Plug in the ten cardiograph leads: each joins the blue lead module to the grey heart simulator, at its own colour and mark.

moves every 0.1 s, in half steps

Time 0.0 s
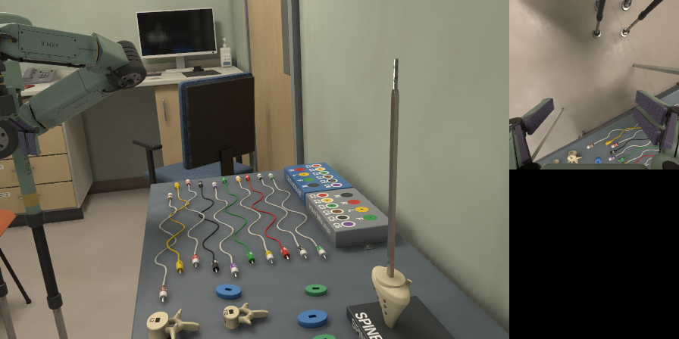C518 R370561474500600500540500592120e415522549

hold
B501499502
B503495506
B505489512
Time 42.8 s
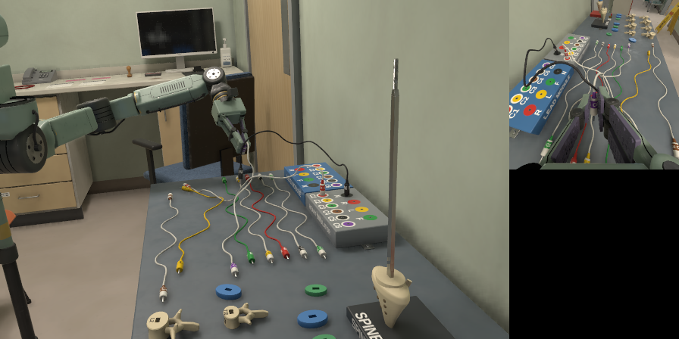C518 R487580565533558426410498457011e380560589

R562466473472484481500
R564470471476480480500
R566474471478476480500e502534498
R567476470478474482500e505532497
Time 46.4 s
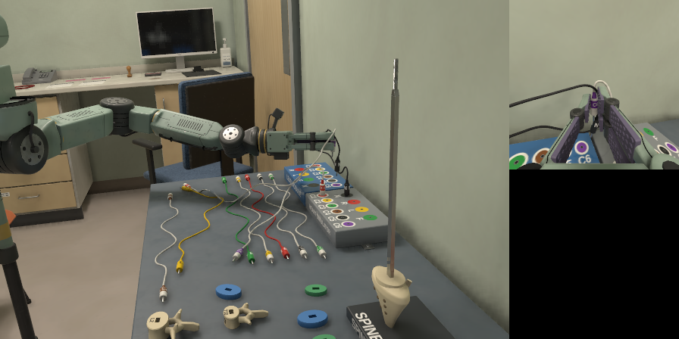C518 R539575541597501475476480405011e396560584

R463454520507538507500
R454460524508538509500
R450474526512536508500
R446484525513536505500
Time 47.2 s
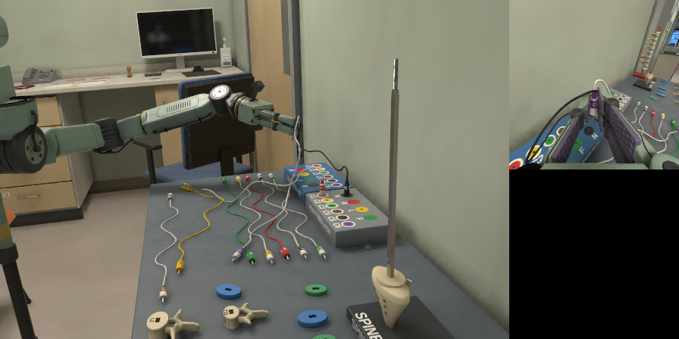C518 R516567552572521434434494425011e384574587

R434500527522532506500
R434500529522532506500
R438500527522530510500
R440502524525526515500
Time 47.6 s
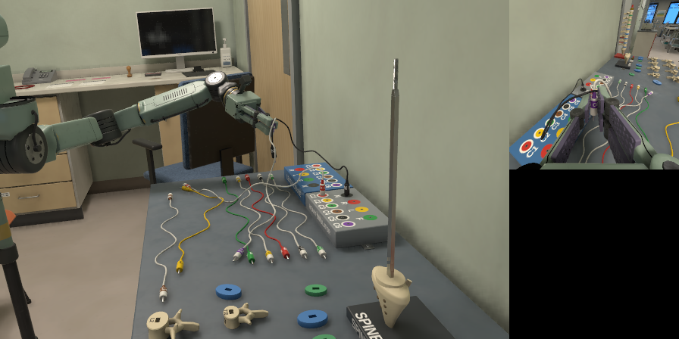C518 R502567558555536425419500441011e382569588

R440506524528520519500e491436506
R440510524530518518500
R442512526531518520500
R444516524529516521500
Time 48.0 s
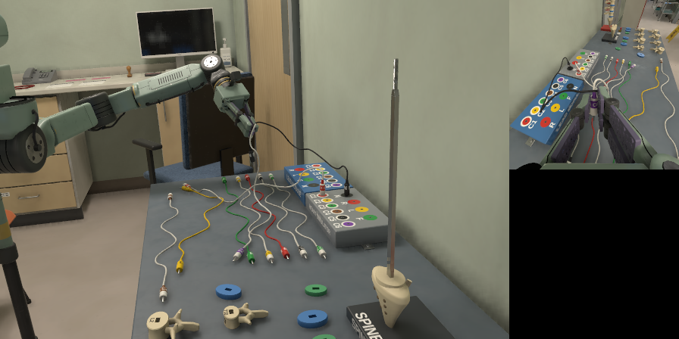C518 R490569563539559429412500452011e380556589

R443518522529516521500
R445518521529518521500
R449518520529518521500
R453518522531516520500
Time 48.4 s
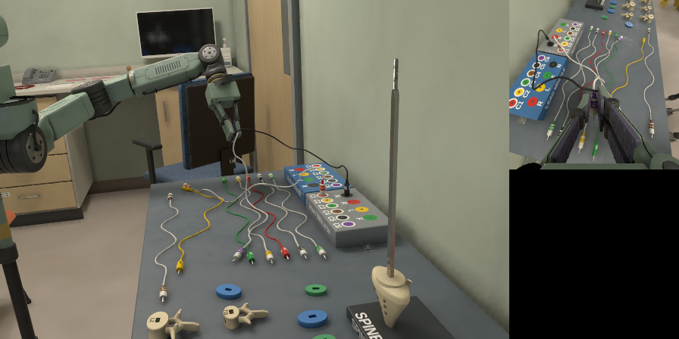C518 R478573568521578440407496463011e379547588

R453518520532512518500
R456518517533508514500
R456520517537506511500
R456522517536508509500
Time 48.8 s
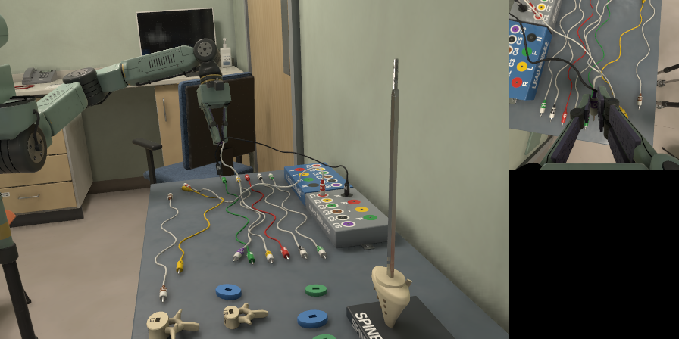C518 R468577572510592462406497467011e375539587

R460520516536508509500e476456491
R468522513535506511500
R475522507535506511500
R482522504536506509500
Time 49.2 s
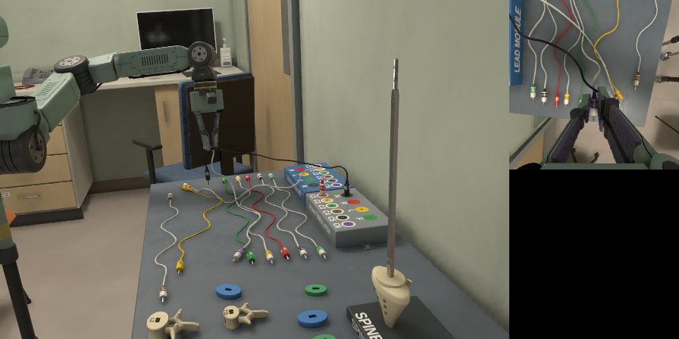C518 R462583574501599488404498471011e371530585

R490520502536502509500e513486493
R494520499537500511500e524494495
R497522496537500511500
R495520497537500511500e533486489
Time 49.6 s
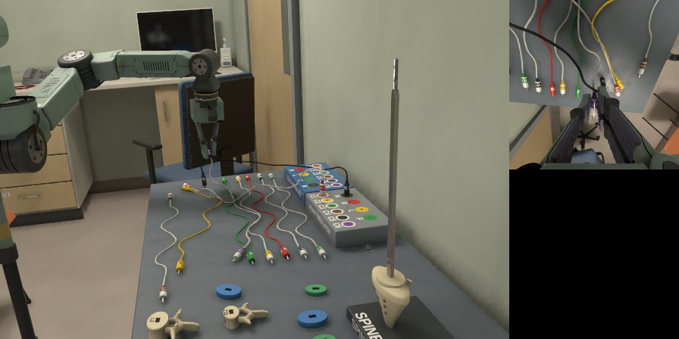C518 R460587574494598516404498471011e375526583

R495518497535500511500e536502495
R497520496535500511500e539496490
R497520496535500511500
R497518495537500511500
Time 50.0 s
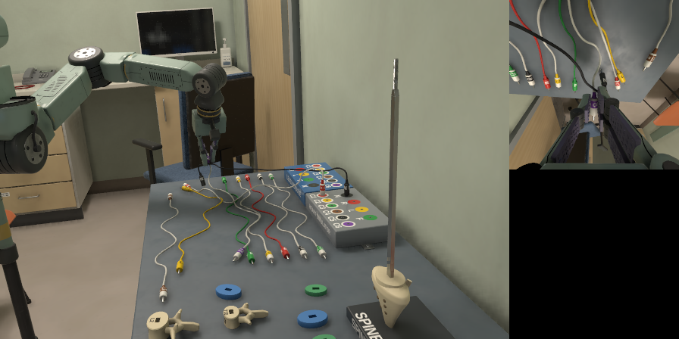C518 R459591574486590542404498471011e383525581

R497516495537500511500
R500516492535500511500
R502516489535500511500
R504516489537500511500
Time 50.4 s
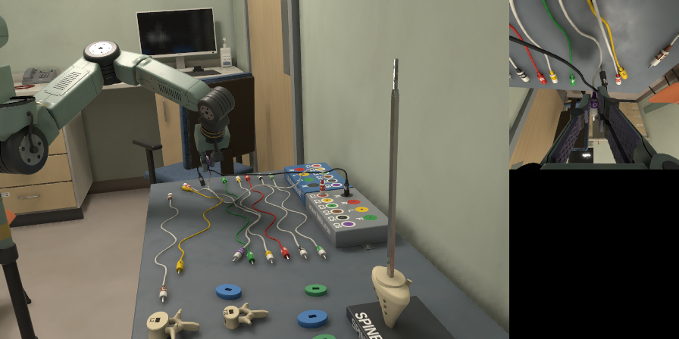C518 R459595572479574564405498470011e396522575

R504514489536502509500
R505512487533502510500e562500463
R504506491520500506500e541496471
hold
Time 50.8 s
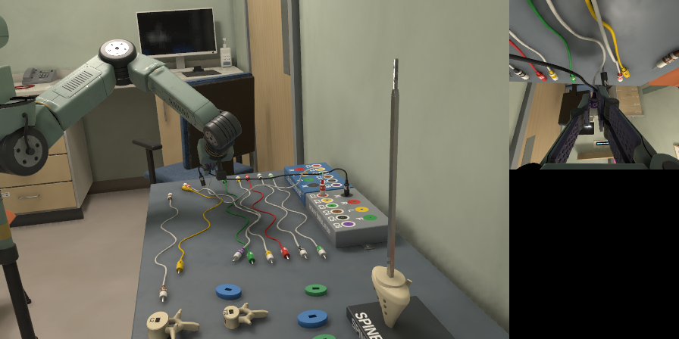C518 R461597570475558578404499471011e408522568

R498500500
R498500500500500500500
hold
R500498500502502500500
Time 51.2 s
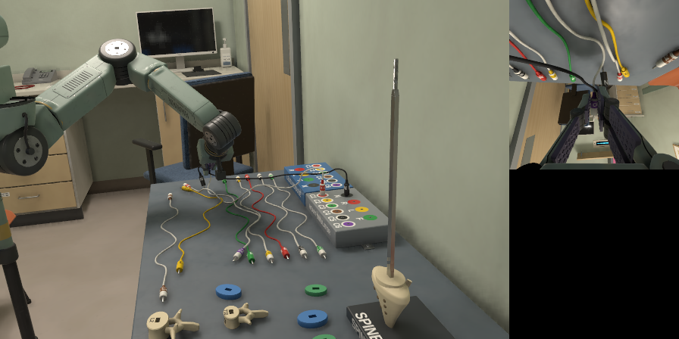C518 R460597570476558578404499471011e408522568

R502490508508512500500
R503478516519522502500
R504472518523528502500
R504472518523530502500
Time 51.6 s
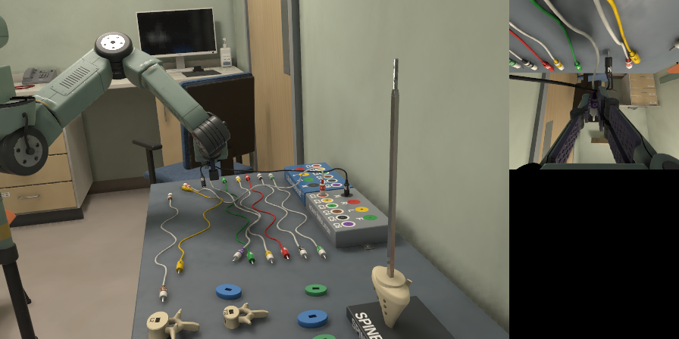C518 R461592573489547588401501487011e406517566

R502472518523528502500e482486504
R502472520523528502500e478500515
R504474518523528502500e477504517
R503474516523526502500e476502515
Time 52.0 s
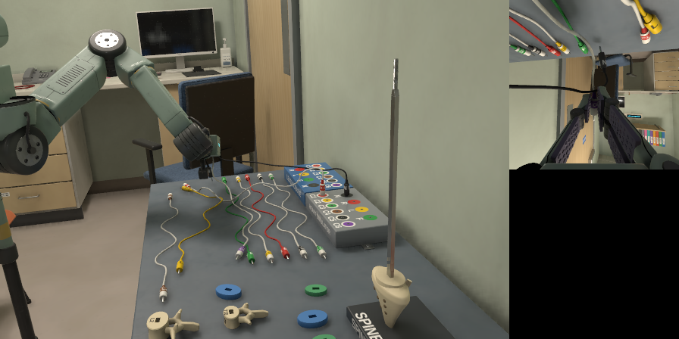C518 R462586577508531595400500509011e402516568

R500482510515516501500e484502509
hold
hold
hold
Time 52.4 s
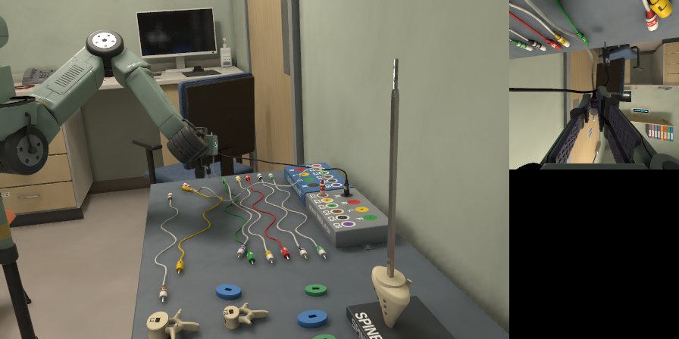C518 R462585578513527595401499513011e400516569

hold
hold
hold
hold
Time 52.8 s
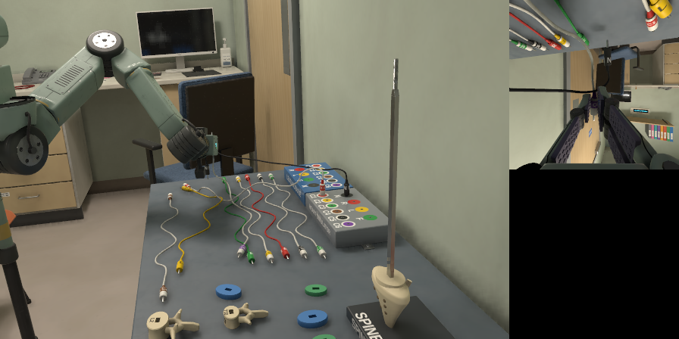C518 R462585578512528595401499513011e400516569

hold
hold
hold
hold
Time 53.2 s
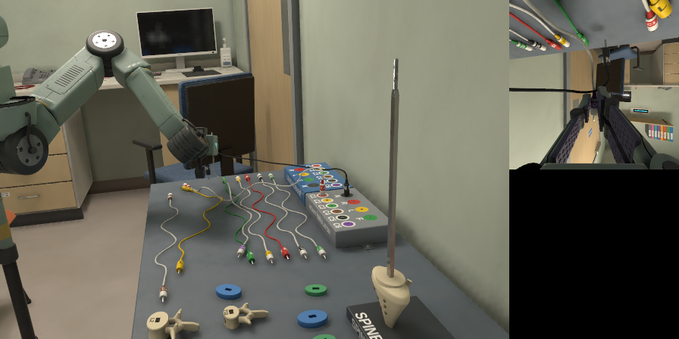C518 R462585578512528595401499513011e400516569

hold
hold
hold
hold
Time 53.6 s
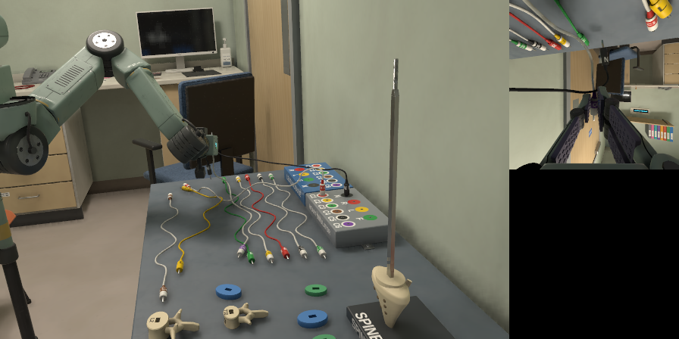C518 R462585578512528595401499513011e400516569

hold
hold
hold
hold
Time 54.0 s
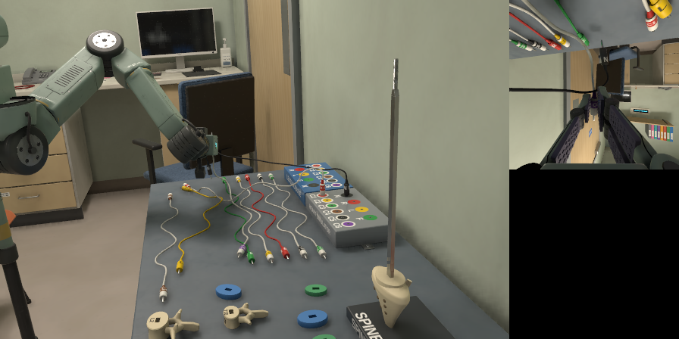C518 R462585578512528595401499513011e400516569

hold
hold
hold
hold
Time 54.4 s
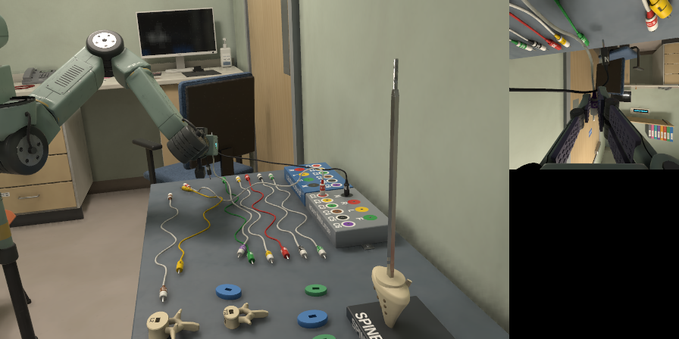C518 R462585578512528595401499513011e400516569

hold
hold
hold
hold
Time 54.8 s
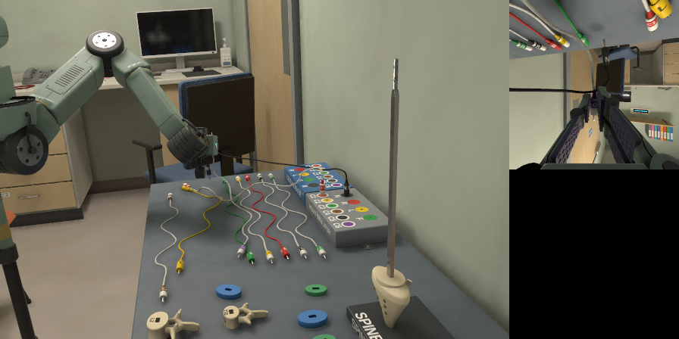C518 R462585578512528595401499513011e400516569

hold
hold
hold
hold
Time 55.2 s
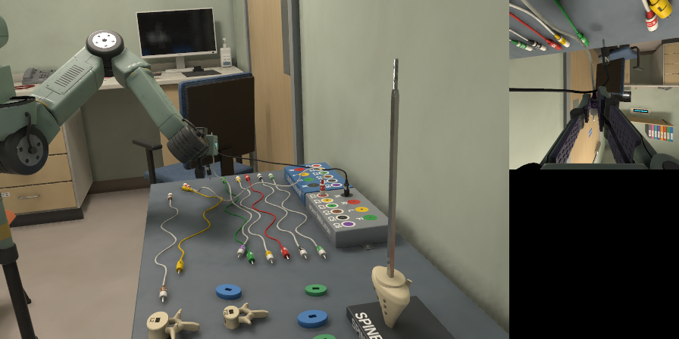C518 R462585578512528595401499513011e400516569

hold
hold
hold
hold
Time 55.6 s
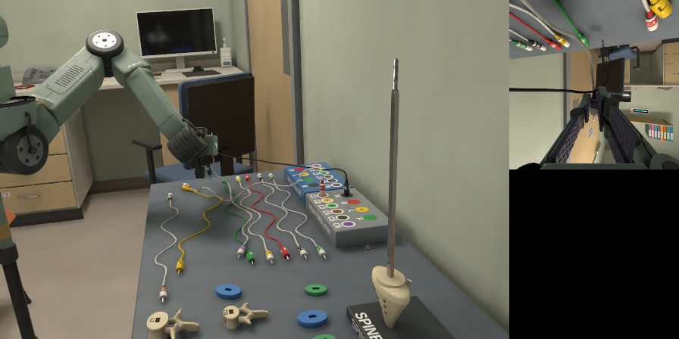C518 R462585578512528595401499513011e400516569

hold
hold
hold
hold
